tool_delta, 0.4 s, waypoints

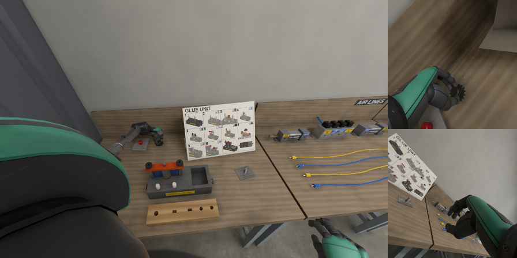R 344 483 119, 31 71 64, 12 -69 71, 19, tips 15 30 124, 24 64 125, 6 64 125, -10 40 66, -22 39 59. L -228 645 650, 0 100 0, -30 1 -95, 19, tips 15 -27 124, 24 -61 125, 6 -61 125, -10 -40 61, -21 -40 55. Base. Head 34 40. Camera 667, 0 64 77, 100 0 0

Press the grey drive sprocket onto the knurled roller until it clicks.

R500500500500500500501r500500500l500500500 L505507473500500503485t500490498i499505498m500504498r500499497l500499498 B500500500 E500500
